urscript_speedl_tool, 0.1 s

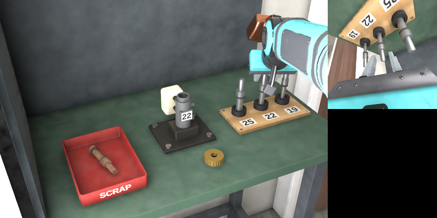R 253 524 907, 3 78 63, -100 0 5, 36. Camera 1453, -2 56 83, 100 3 0

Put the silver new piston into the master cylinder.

speedl(in_tool([0.000, 0.000, 0.000, 0.00, 0.00, 0.00]), a=5)
rq_move(172)
